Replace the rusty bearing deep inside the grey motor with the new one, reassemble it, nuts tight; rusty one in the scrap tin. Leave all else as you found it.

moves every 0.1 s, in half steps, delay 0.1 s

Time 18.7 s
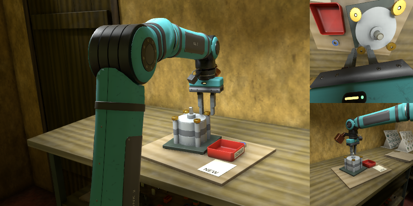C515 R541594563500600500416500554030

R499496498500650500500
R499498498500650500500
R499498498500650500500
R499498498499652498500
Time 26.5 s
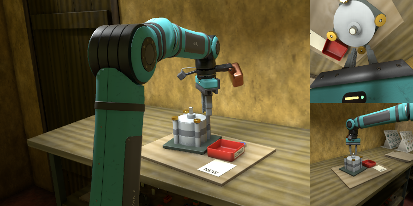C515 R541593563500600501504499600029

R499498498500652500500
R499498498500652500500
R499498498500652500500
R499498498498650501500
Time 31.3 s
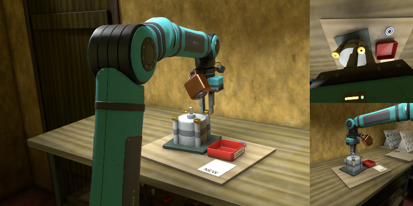C515 R541592563500600500583500445022

R499482490500514500500
R499468480500532500500
R498464462500568500500
R498468440500600500500
R498482430500622500500
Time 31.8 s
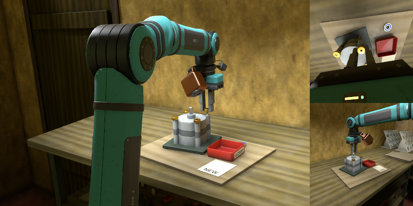C515 R541589560500600500569500428022

R497492426500632500500
R495496425500636500500
R497500423501638502500
R497502423501638502500
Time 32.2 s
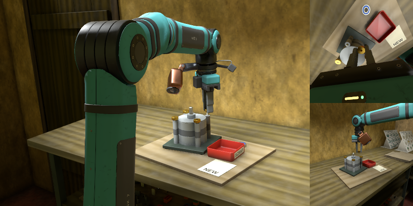C515 R541587550500600500514500401022

R497506423501638502500
R495512425500638500500
R497516426500638500500
R497522426500638500500
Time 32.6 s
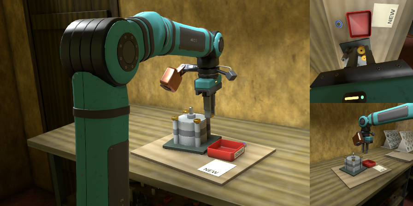C515 R540589537500600500434500425022

R496528429500640500500
R496534435500640500500
R497540439500640500500
R497548444500638500500
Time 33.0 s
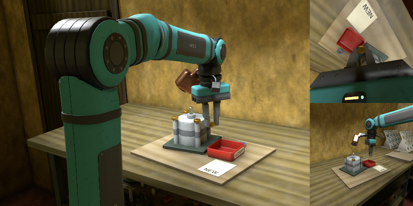C515 R540593527500600500402500483022

R496554450500634500500
R497564457499612498500
R498572464499584498500
R498576473499550498500
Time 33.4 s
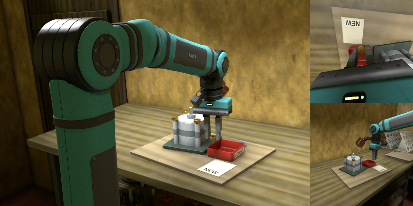C515 R540603518499600500419499558022

R497574481
R498562489
R498548494
R497532497
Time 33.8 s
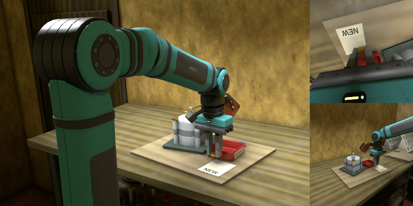C515 R539615515500600500429500570022

R499522498
hold
hold
hold
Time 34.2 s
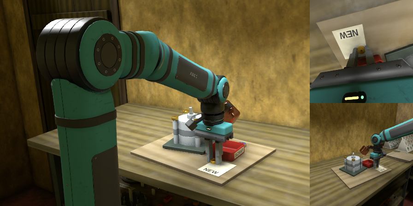C515 R539618515500600500429500570022

R499500498500502500510
R499500498500502500509
hold
hold
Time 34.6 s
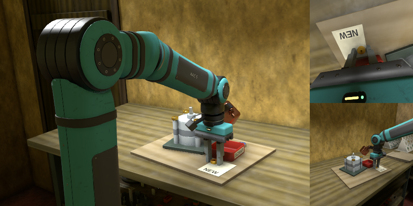C515 R539619515500600500429500571031

R499494498
R499478498
R498454501500504500500
R495424507500524500500
R491398514500552500500
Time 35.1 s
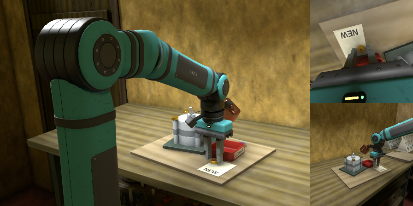C515 R539615515500600500430500572031

R480384526500586500500
R470382542500612500500
R459394560500626500500
R450410573500630500500
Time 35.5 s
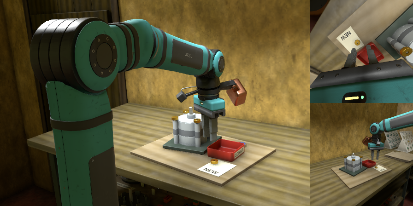C515 R535596521500600500478500598031

R442430585500630500500
R437446592500628500500
R434464597500626500500
R431476600500624500500
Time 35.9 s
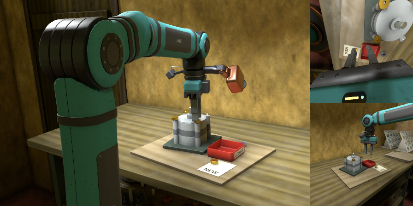C515 R527587534500600500540500592031

R432488599500626500500
R435498596501628502500
R445508583501630502500
R458514561501632502500
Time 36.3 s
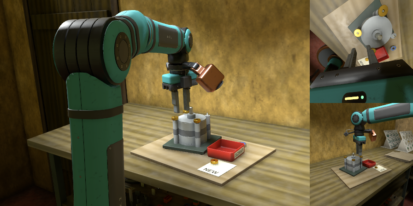C515 R516585551501600500593499537031

R472518538501616502500
R486516517501578502500
hold
R498506501
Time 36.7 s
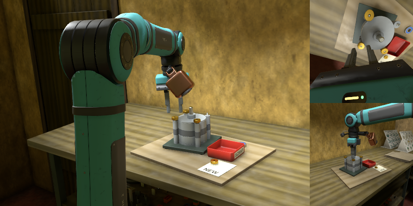C515 R512588556501600500599499487031

hold
hold
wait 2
R500506497
R500516497
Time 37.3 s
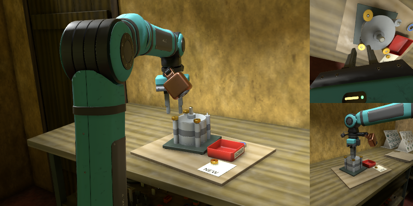C515 R512589556500600500599500485031

R500522497
R499522498
R499518498
R499516498
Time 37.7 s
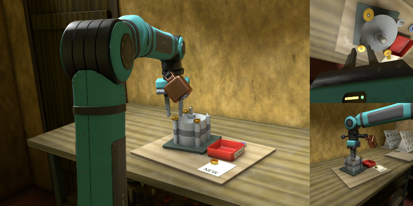C515 R512592556500600500599500485031

R500512497
hold
R500500497
hold
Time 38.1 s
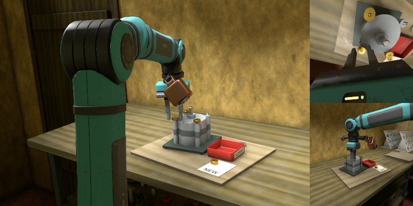C515 R512594556500600500599500485031

hold
R500496497500486500469
R500498497500466500500
R499498498500426500500
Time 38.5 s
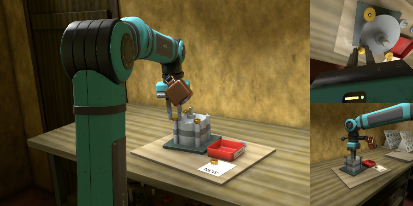C515 R512594556500600500600500492020

R499496498500390500500
R499496498500364500500
R499496498500354500500
R499496498500350500500
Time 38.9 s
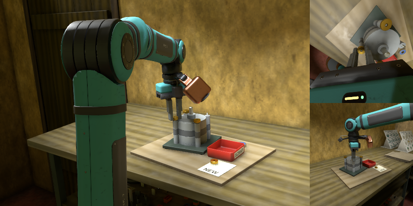C515 R512594556500600500584500554020

R499496498500348500500
R499496498500348500500
R499496498500348500500
R499496498500348500500
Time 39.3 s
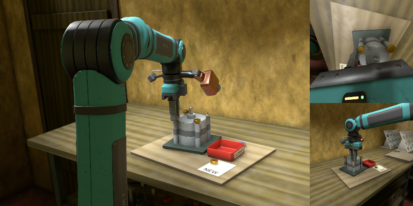C515 R513594556500600500517500599020

R499496498500348500500
R499494498500348500500
R499494498500348500500
R499494498500348500500
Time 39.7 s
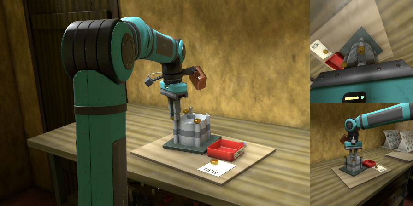C515 R512594556500600500438500578020

R499494498500348500500
R499494498501348502500
R499494498500348500500
R499494498500348500500
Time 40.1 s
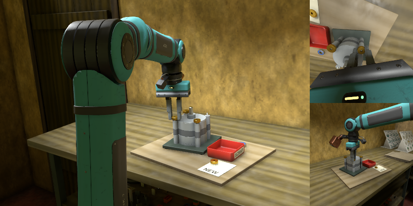C515 R512594556500600500401500516020

R499494498500348500500
R499494498500350500500
R499494498500350500500
R499492498500350500500
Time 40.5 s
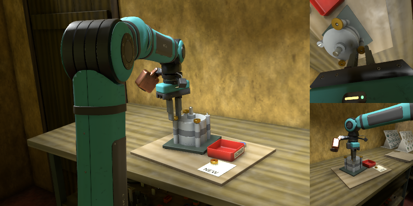C515 R512594556500600500429501430020

R499492498500348500500
R499492498500348500500
R499492498500348500500
R499492498500348500500
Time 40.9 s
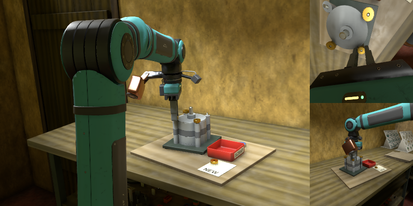C515 R512594556500600501504501400020

R499492498500348500500
R499492498499348498500
R499492498499356498500
R499492498499396498500
